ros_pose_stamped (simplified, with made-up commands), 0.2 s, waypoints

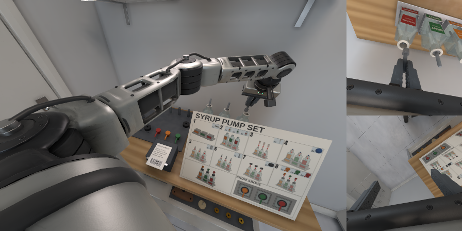R 371 -284 432, 0 0 -100, 0 100 0, 110. L 667 121 247, 40 15 -90, -36 93 0, 8. Base. Head 44 40. Camera 101 59 541, 55 54 -64, 70 -71 0
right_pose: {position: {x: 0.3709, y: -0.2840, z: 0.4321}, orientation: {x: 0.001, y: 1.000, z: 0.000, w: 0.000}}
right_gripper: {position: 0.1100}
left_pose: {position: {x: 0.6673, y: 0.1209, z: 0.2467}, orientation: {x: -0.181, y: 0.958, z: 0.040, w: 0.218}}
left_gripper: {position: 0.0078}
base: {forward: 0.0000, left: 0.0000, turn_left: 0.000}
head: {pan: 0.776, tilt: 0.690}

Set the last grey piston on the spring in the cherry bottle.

right_pose: {position: {x: 0.3706, y: -0.2837, z: 0.4323}, orientation: {x: 0.001, y: 1.000, z: 0.000, w: 0.000}}
left_pose: {position: {x: 0.6707, y: 0.1145, z: 0.2397}, orientation: {x: -0.178, y: 0.958, z: 0.042, w: 0.220}}
left_gripper: {position: 0.0050}
head: {pan: 0.773, tilt: 0.690}
